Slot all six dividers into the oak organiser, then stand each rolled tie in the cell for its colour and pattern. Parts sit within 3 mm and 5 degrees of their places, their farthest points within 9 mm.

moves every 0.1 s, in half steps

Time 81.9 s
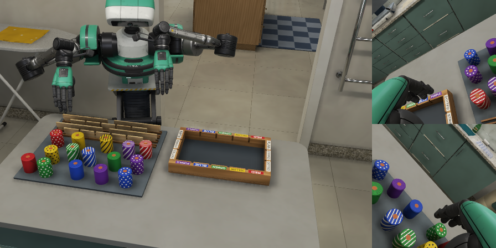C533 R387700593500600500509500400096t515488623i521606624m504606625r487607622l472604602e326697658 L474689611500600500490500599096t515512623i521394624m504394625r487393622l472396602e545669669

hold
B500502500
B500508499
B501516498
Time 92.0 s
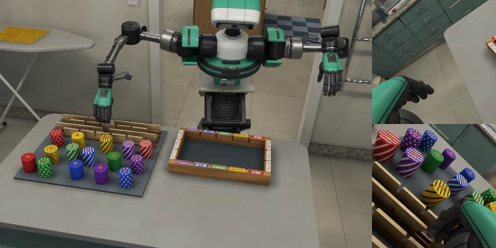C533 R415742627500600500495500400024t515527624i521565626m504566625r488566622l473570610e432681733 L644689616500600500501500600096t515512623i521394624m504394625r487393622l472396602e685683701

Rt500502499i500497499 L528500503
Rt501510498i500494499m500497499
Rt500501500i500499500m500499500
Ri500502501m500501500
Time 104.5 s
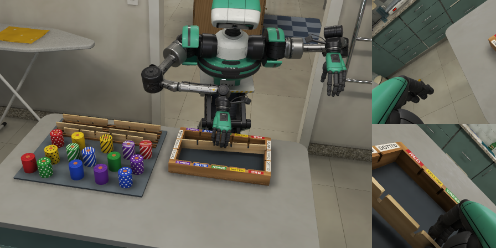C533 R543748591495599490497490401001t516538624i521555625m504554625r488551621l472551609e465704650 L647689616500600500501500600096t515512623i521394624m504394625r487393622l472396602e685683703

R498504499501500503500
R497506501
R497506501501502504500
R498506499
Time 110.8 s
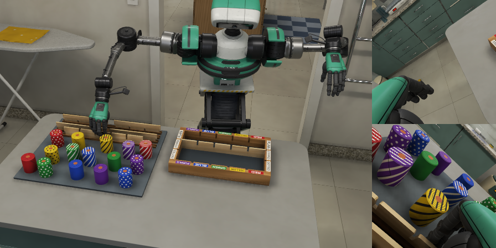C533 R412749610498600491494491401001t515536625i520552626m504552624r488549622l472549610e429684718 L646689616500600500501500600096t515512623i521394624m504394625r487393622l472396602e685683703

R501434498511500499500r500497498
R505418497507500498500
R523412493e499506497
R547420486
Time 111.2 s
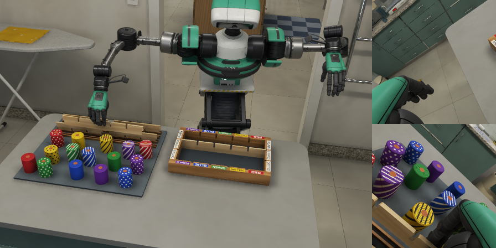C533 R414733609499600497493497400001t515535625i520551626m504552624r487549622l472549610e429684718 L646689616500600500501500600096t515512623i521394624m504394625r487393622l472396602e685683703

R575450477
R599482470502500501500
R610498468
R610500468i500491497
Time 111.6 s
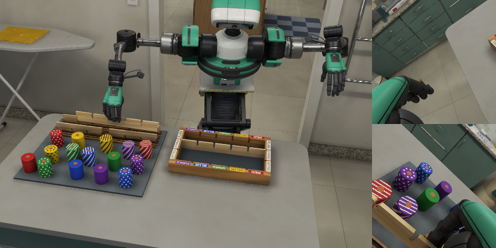C533 R433727604499600497493497400001t515535625i520551626m504552624r487549622l472549610e428685713 L647689616500600500501500600096t515512623i521394624m504394625r487393622l472396602e685683703

R610500470
R610500470
R608500469
R608498469
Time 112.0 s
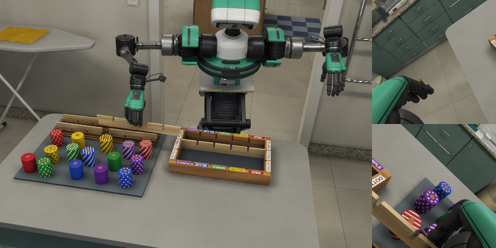C533 R453727598499600497493497400001t515536625i521553626m504552624r487549622l472549610e429687702 L646689616500600500501500600096t515512623i521394624m504394625r487393622l472396602e685683703

R608500469
R610500470
R610498470
R610498470e533510414
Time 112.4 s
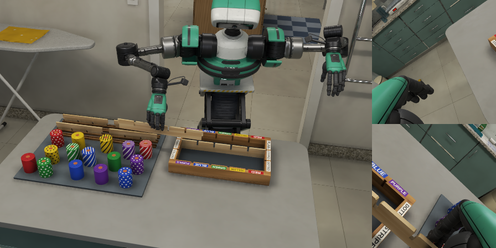C533 R479727591499600497493497400001t515536625i521553626m504552624r487549622l472549610e433691686 L646689616500600500501500600096t515512623i521394624m504394625r487393622l472396602e685683703

R608500469e540506414
R608498469e545508416
R610500470e554510417
R610498470498500499500e561508419
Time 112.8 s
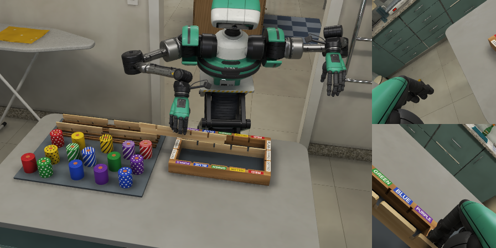C533 R502727584499600497493497400001t515536625i521553626m504552624r487549622l472549610e443693668 L646689616500600500501500600096t515512623i521394624m504394625r487393622l472396602e685683703

R610498470e568504424
R608500469e573502428
R608498469
R604502472
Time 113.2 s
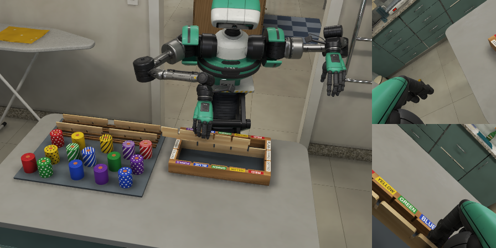C533 R525727577499600497493497400001t515536625i521553626m504552624r487549622l472549610e458693652 L647689616500600500501500600096t515512623i521394624m504394625r487393622l472396602e685683703

R586516476
R561532483
R532540492
R511538498
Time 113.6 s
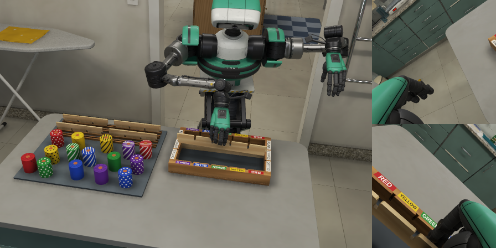C533 R539733573499600497493497400001t515536625i521553626m504552624r487549622l472549610e470696645 L647689616500600500501500600096t515512623i521394624m504394625r487393622l472396602e685683703

R500526500
hold
hold
hold
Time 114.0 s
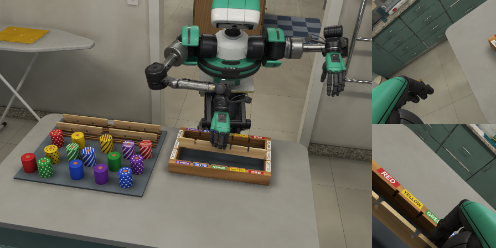C533 R540736573499600497493497400001t515536625i521553626m504552624r487549622l472549610e470698646 L647689616500600500501500600096t515512623i521394624m504394625r487393622l472396602e685683703

R500498500
hold
R502502501501498498500
R504504501501496496500
R503506503e495498503
R499508502
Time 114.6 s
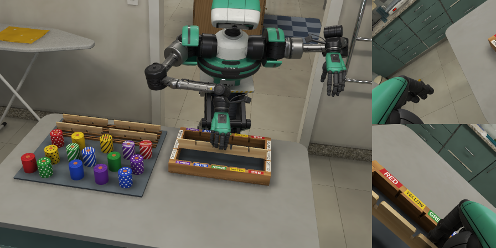C533 R540737573501600497495497400001t515536625i521553626m504552624r487549622l472549610e469698646 L647689616500600500501500600096t515512623i521394624m504394625r487393622l472396602e685683703

R500512500
R500518500
R500520500
R499520502
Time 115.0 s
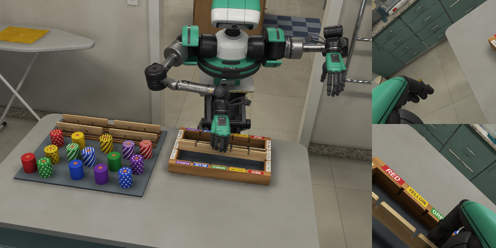C533 R540740573501600497495497400001t515536625i521553626m504552624r487549622l472549610e469699646 L647689616500600500501500600096t515512623i521394624m504394625r487393622l472396602e685683703

hold
R500506500
hold
R500502500
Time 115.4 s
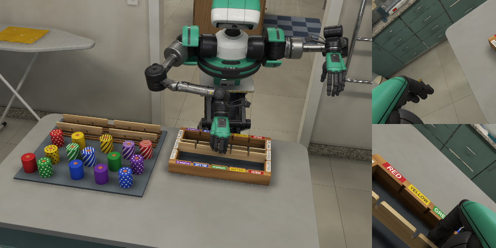C533 R540742573501600497495497400001t515536625i521553626m504552624r487549622l472549610e469700646 L647689616500600500501500600096t515512623i521394624m504394625r487393622l472396602e685683703

hold
R500506500499500497500
R501510498
R501514498499500497500
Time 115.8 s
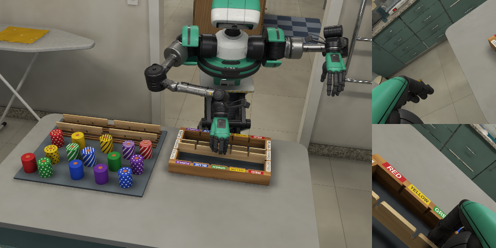C533 R540743573502600497495497400001t515536625i521553626m504552624r487549622l472549610e469700647 L646689616500600500501500600096t515512623i521394624m504394625r487393622l472396602e685683703

R499512496
R499512496
R501508496
R501508503
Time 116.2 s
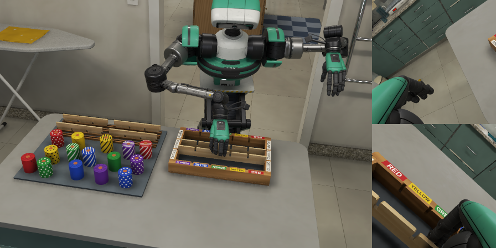C533 R540745572502600497495497400001t515536625i521553626m504552624r487549622l472549610e469701647 L647689616500600500501500600096t515512623i521394624m504394625r487393622l472396602e685683703

R503508505
R502508501
R501508496t500519493r501496498
R501510498
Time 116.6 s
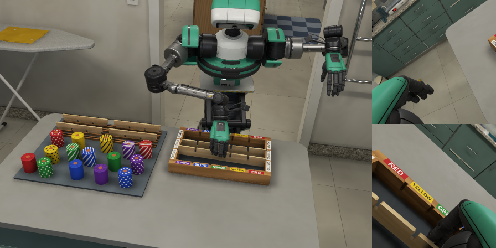C533 R540746572502600496495497400001t515537625i521553626m504552624r487549622l472549610e469702647 L646689616500600500501500600096t515512623i521394624m504394625r487393622l472396602e685683703

R501512503
R501512503
R499512502
R499512502
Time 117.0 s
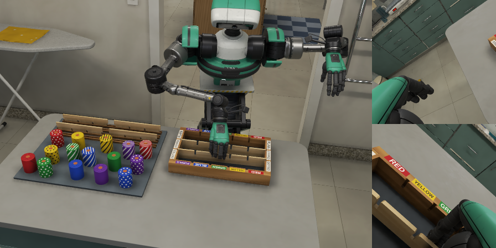C533 R540748573502600496495496400001t515537625i521553626m504552624r487549622l472549610e469703647 L646689616500600500501500600096t515512623i521394624m504394625r487393622l472396602e685683703

R500512500
R500514500
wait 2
R500504500500500500500t500515495i500492497r501497499
Rt500505499i500497499m500499500r500499500
Rt500499500i500501500m500501500r500501500l500501500
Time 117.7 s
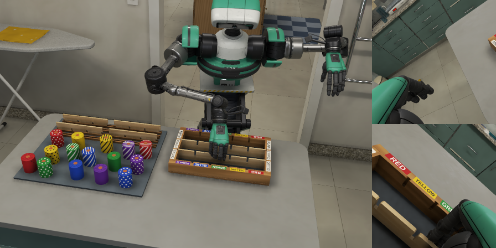C533 R540750573503600496495496400001t515536625i521553626m504552624r487549622l472549610e469704647 L647689616500600500501500600096t515512623i521394624m504394625r487393622l472396602e685683703

Rt500499500m500502500l500502500
Rt500499500i500503501m500503500r500503500l500503500
R501498503t500499499i500507501m500503500r500503500l500503500
R501478503t500495499i500510501m500506500r500508500l500507500e499484497
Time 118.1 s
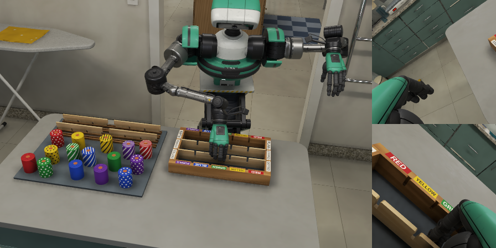C533 R540751573502600496495497400006t515534625i521555627m504555624r487552622l472552609e469704647 L647689616500600500501500600096t515512623i521394624m504394625r487393622l472396602e685683703

R497454501t500493500i500514499m500509501r500514500l500514500
R485430506t500495500i500510497r500511500l500513500
R468422512t500499500i500507497r500507500l500508500
R441442524501500503500i500501499l500504500
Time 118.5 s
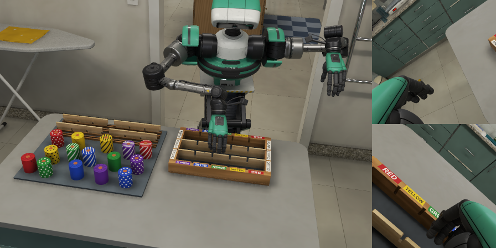C533 R537738574502600496495496400021t515528624i521565625m504563625r487564622l472565610e466698648 L647689616500600500501500600096t515512623i521394624m504394625r487393622l472396602e685683703

R414472536503500505500
R401492543503500505500i500498500m500501500e424488557
R399498542503500505500e426484562
R399500542503500505500i500499500
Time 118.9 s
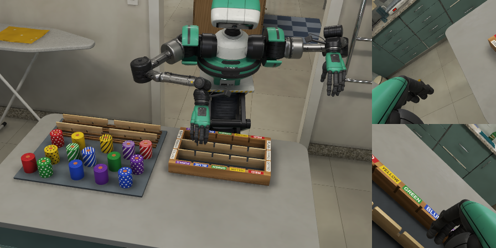C533 R520734581500600497495497400020t515529624i521565625m504564625r487565622l472567610e451695659 L646689616500600500501500600096t515512623i521394624m504394625r487393622l472396602e685683703

R401502543503502503500
R402500541503502503500
R401500543503500505500
R399498542503500505500
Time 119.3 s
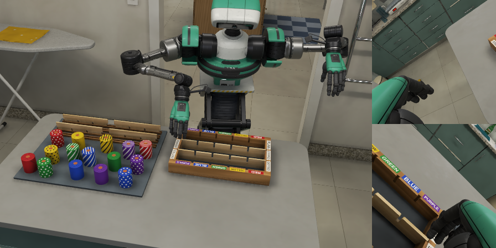C533 R496734591496600498494498400020t515529624i521564626m504565625r487565622l472567610e438694675 L647689616500600500501500600096t515512623i521394624m504394625r487393622l472396602e685683703

R399498542503500505500
R402500541503500505500
R402500541503500505500
R402500541503500505500
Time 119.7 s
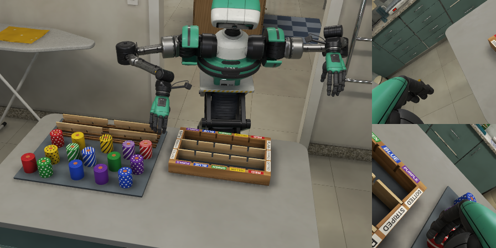C533 R475734600492600500494499400020t515529624i521564625m504565625r487565622l472567610e430690694 L647689616500600500501500600096t515512623i521394624m504394625r487393622l472396602e685683703

R401500543503502503500
R401500543503502503500
R404502541503500505500
R416516535
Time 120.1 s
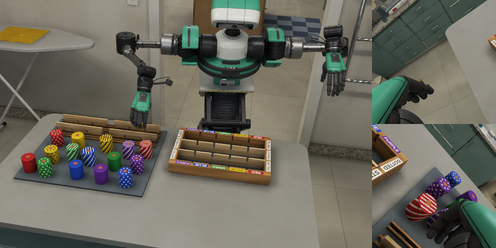C533 R454735609489599501494501400020t515529624i521564625m504565625r487565622l472567610e428685711 L646689616500600500501500600096t515512623i521394624m504394625r487393622l472396602e685683703

R436532527501500503500e501498540
R461542514e502504518
R484540505
R495528503
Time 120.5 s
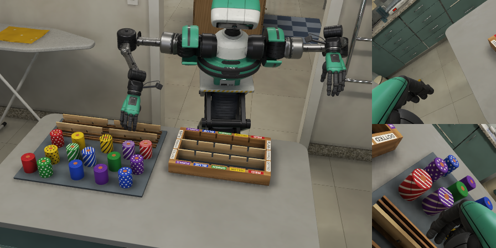C533 R445742613488599502494501400020t515529624i521564625m504565625r487565622l472567610e428684717 L646689616500600500501500600096t515512623i521394624m504394625r487393622l472396602e685683703

R499508502
hold
R502500501
R503502499t500503500i500497500m500498500r501497500l500496500
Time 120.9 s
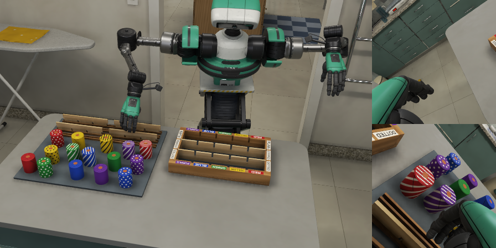C533 R445744613488599502494501400020t515529624i521564625m504565625r487565622l472567610e428684717 L647689616500600500501500600096t515512623i521394624m504394625r487393622l472396602e685683703

R502512501502500501500t500505500i500495500m500496500r501495500l500494500
R502524501i500494500r500495500l501494500
R500530500t500504500i500494500m500496500r500495500l501494500
R500528500t500504500i500494500m500496500r500495500l500494500
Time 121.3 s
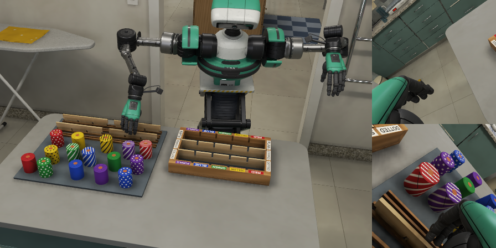C533 R445747613488599503494502400011t515534624i521559626m504561625r487560622l472561610e428685716 L647689616500600500501500600096t515512623i521394624m504394625r487393622l472396602e685683703

R499518502t500504500i500494500m500496500r500495500l500494500
Rt500504500i500494500m500496500r500494500l500494500
Rt500499500i500499499m500496500r500495500
Rt500499500m500496500
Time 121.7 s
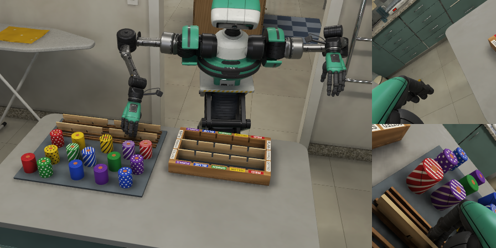C533 R445750613488599502494502400005t515536625i521555627m504556625r487554622l472554610e428685716 L647689616500600500501500600096t515512623i521394624m504394625r487393622l472396602e685683703

Rm500495500
Rt500505499i500496499m500501500r500497500l500498499
Rt501511497i500492498m500500499
R500496500t502518494i499490497m500499498l500498500
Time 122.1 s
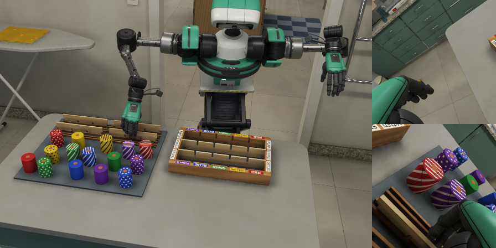C533 R445750613488599503494502400003t515536625i521554626m504554625r487550622l472551609e428685716 L647689616500600500501500600096t515512623i521394624m504394625r487393622l472396602e685683703

R500480500t502519493i499489496m500497498r501497498
R500458500r501496498
R500434500t501517494i499488496r501495498
R504420499r500497498
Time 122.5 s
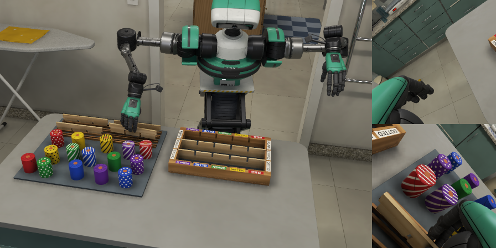C533 R445742613488599502494502400001t516538624i521555626m504553624r488549622l472550609e428684717 L646689616500600500501500600096t515512623i521394624m504394625r487393622l472396602e685683703

R523414495500492500500i499487495
R546420488500482500500
R575450479500472500500
R594482473502466501500
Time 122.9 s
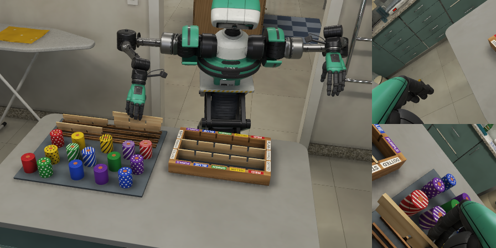C533 R454727610488599501505501400001t516537624i521554626m504553624r487550621l472550609e428684713 L646689616500600500501500600096t515512623i521394624m504394625r487393622l472396602e685683703

R603498471502462501500
R604500472500462500500
R604500472498462499500
R604500472499462497500
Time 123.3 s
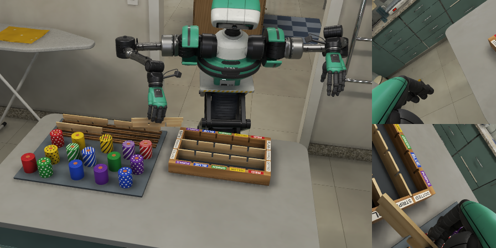C533 R476727604487599498533502405001t516537624i521554626m504553624r487550621l472550609e429688699 L646689616500600500501500600096t515512623i521394624m504394625r487393622l472396602e685683703

R603500471501462498500e517510425
R603500471500460500500
R604498472498460499500
R604500474500462500500
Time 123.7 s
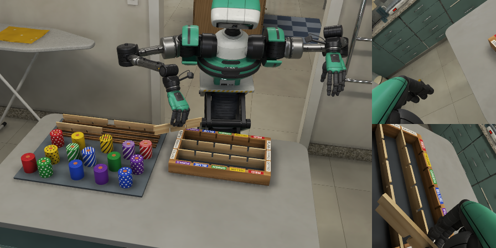C533 R498727598489599494558502419001t516537624i521554626m504553624r487550621l472550609e434690682 L646689616500600500501500600096t515512623i521394624m504394625r487393622l472396602e685683703

R603498471500462500500
R603498471499462497500
R604500472499462497500e553506425
R604500474501462498500
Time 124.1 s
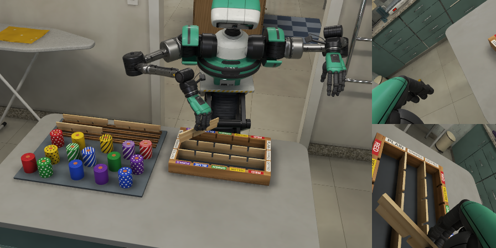C533 R520727592491599492579502438001t516537624i521554626m504553624r487550621l472550609e444693666 L646689616500600500501500600096t515512623i521394624m504394625r487393622l472396602e685683703

R603498471498462499500
R603498471498462499500
R603500471498462499500
R603500471498462499500t500517494r501498499
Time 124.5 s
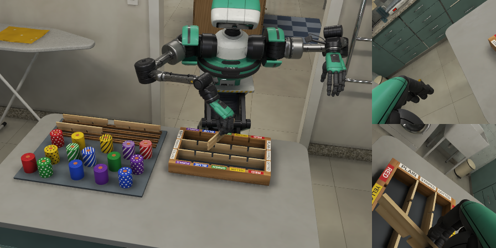C533 R542727586494599490593502463001t516537624i521554626m504553624r487550621l472550609e460694651 L647689616500600500501500600096t515512623i521394624m504394625r487393622l472396602e685683703

R602500473501462498500e592498447
R599500475501462498500e596494454
R582514477498470499500
R560530484498478499500
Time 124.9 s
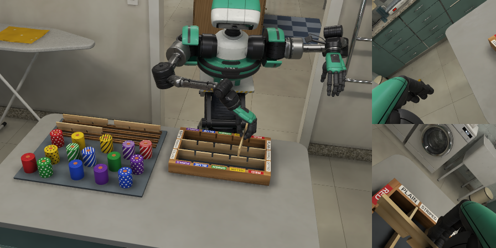C533 R561727581497599489599502486001t515538624i521554626m504553624r488550621l472550609e480694641 L647689616500600500501500600096t515512623i521394624m504394625r487393622l472396602e685683703

R530542491498488499500
R511540498
R500524500
hold
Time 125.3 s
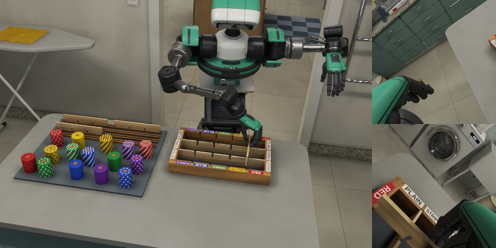C533 R567736579497599488600502494001t515537624i521554626m504553624r488550621l472550609e485698640 L646689616500600500501500600096t515512623i521394624m504394625r487393622l472396602e685683703

hold
R500500500
R500500500501498498500
R500504500504496495500
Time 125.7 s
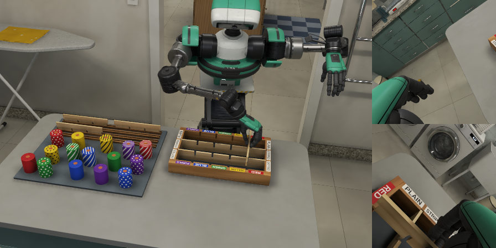C533 R567736579499599488600501494001t515537624i521554626m504553624r488550621l472550609e485698640 L647689616500600500501500600096t515512623i521394624m504394625r487393622l472396602e685683703

R500508500504494493500
R500510500504496495500
R500508500
R500512500
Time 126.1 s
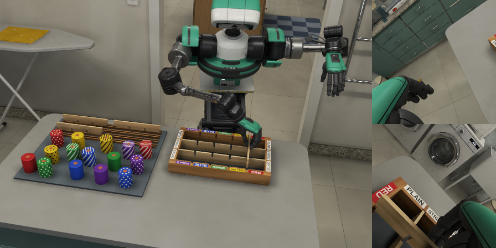C533 R567738579502600491600498497001t515537624i521554626m504553624r488550621l472550609e485700641 L647689616500600500501500600096t515512623i521394624m504394625r487393622l472396602e685683703

R500518500
R500518500
R500514500
R499508502
